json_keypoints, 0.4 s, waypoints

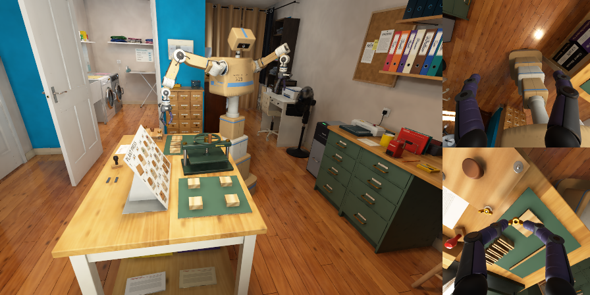R -88 -673 934, 0 0 -100, -6 100 0, 25, tips 0 -22 145, 0 20 145. L 388 128 1183, 0 0 -100, 0 -100 0, 126, tips 0 75 146, 0 -74 147. Base. Camera 1281 -1540 1464, -61 67 -41, 72 69 5
{"right": {"points": [-87.3, -673.0, 1053.6, -86.4, -695.8, 933.6, -88.9, -650.9, 933.5], "thumb": [0.0, -21.8, 145.2], "index": [0.0, 19.8, 145.2]}, "left": {"points": [388.4, 128.0, 1303.5, 388.1, 55.1, 1183.4, 388.1, 201.2, 1183.6], "thumb": [0.0, 74.6, 146.0], "index": [0.0, -74.1, 146.5]}, "base": [0.0, 0.0, 0.000]}

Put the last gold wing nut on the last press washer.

{"right": {"points": [-171.8, -678.1, 1051.1, -169.0, -693.0, 931.1, -174.9, -663.0, 931.1], "thumb": [0.0, -10.0, 141.2], "index": [0.0, 3.4, 139.3]}, "left": {"points": [388.5, 127.8, 1303.4, 388.4, 55.0, 1183.3, 388.4, 201.1, 1183.6]}, "base": [0.2, 0.0, 0.000]}
